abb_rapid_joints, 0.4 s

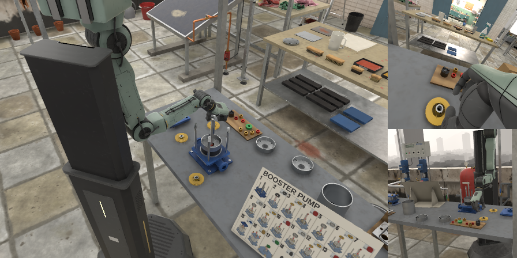R joints 34 2 95 1 -57 22, 544 -266 66, 20 17 -97, 62 -78 0, 17, tips 22 30 129, 23 81 130, 8 52 89, -13 48 80. Torso joints 822. Base. Camera -666 -529 1049, 72 23 -65, 31 -95 0
MoveAbsJ [33.9,1.8,94.7,1.3,-57.3,22.3], vmax, fine, tool0;
g_MoveTo 17.1;
Set_thumb [22.1,30.4,128.5];
Set_index [23.1,81.1,130.2];
Set_middle [7.8,52.2,89.4];
Set_ring [-13.5,48.5,79.9];
Set_torso [822.3];
Set_base [0.0,0.0,0.0];

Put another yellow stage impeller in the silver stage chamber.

MoveAbsJ [32.3,2.3,90.6,-0.2,-53.4,24.3], vmax, fine, tool0;
g_MoveTo 17.9;
Set_thumb [22.4,31.0,128.2];
Set_index [23.2,82.1,130.9];
Set_middle [7.8,52.1,89.8];
Set_ring [-13.5,48.5,80.2];
